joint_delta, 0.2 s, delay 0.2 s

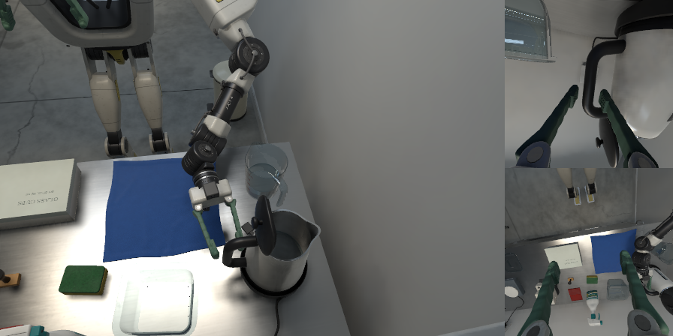R joints 169 -1 -114 93 -60 58 -173, 433 9 1358, 0 0 -100, 0 100 0, 124. L joints 70 30 -79 70 41 -37 57, 850 324 1053, 98 17 -5, -17 99 1, 44. Torso joints 526. Camera 1098 283 1746, -54 16 -82, 18 98 7

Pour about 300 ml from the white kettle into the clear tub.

R499500500500500500500500 L507492503476480510516500
